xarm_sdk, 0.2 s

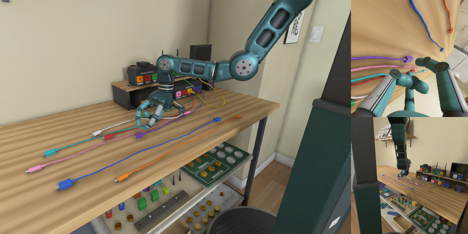R 308 431 38, -22 67 -71, -22 67 71, 35, tips 0 30 107, 21 12 152, -21 12 153. Base. Camera -311 623 370, 81 -41 -42, -45 -89 1
arm.set_servo_cartesian([308.5, 431.2, 38.3, 135.0, -0.1, -161.7])
arm.set_gripper_position(202)
arm.move_thumb(0.0, 29.8, 106.7)
arm.move_index(20.8, 12.0, 152.3)
arm.move_middle(-20.6, 11.9, 152.7)
base.move(0.0, 0.0, 0.0)

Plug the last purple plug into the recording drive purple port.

arm.set_servo_cartesian([308.6, 432.4, 34.5, 135.0, 0.0, -161.7])
arm.set_gripper_position(201)
arm.move_thumb(0.0, 29.6, 106.2)
arm.move_index(20.7, 12.1, 152.3)
arm.move_middle(-20.5, 12.0, 152.8)
